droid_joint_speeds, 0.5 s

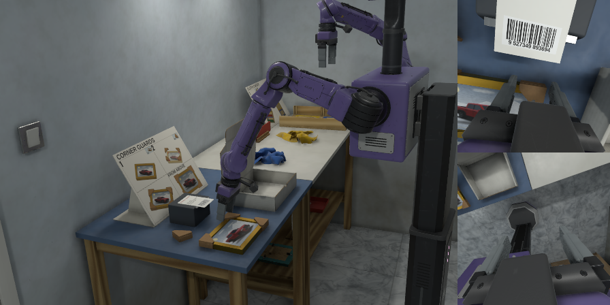R joints 152 58 71 112 8 -141 111, 354 -234 517, 0 0 -100, 0 -100 0, 94. L joints 113 -13 -15 92 -120 20 128, 546 275 36, 22 2 -97, 12 -99 0, 62. Torso joints 827. Base. Camera -304 1522 757, 52 -80 -31, -84 -53 -5

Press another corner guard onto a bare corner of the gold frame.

[0.00, 0.00, 0.00, 0.00, 0.00, 0.00, 0.00, 0.00, -0.01, -0.17, -0.16, -0.05, -0.29, 0.37, 0.22, 0.34, 0.001, 0.000, 0.000, 0.000]
